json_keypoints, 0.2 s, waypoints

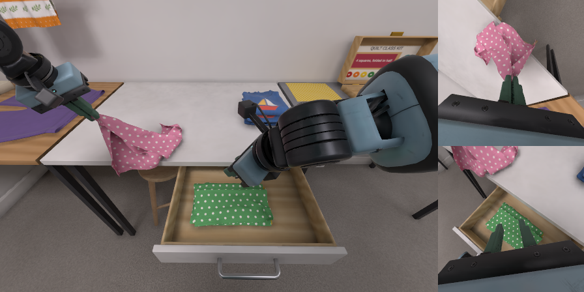R 494 -38 901, 47 38 -80, 74 -66 13, 33. L 611 332 968, 40 -10 -91, -41 87 -28, 2. Base. Head 0 42. Camera 232 0 1200, 74 0 -67, 0 -100 0
{"right": {"points": [437.4, -83.2, 997.1, 473.9, -20.4, 897.9, 513.5, -55.5, 904.6]}, "left": {"points": [562.7, 344.5, 1077.4, 606.5, 341.8, 965.1, 615.7, 322.3, 971.4]}, "base": [0.0, 0.0, 0.000], "head": [0.000, 0.733]}

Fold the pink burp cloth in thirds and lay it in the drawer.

{"right": {"points": [437.1, -83.7, 996.4, 473.6, -20.6, 897.4, 513.0, -55.9, 903.8]}, "left": {"points": [562.7, 314.2, 1077.4, 607.0, 310.7, 965.5, 615.3, 293.4, 971.1]}, "base": [-0.1, 30.2, 0.000]}
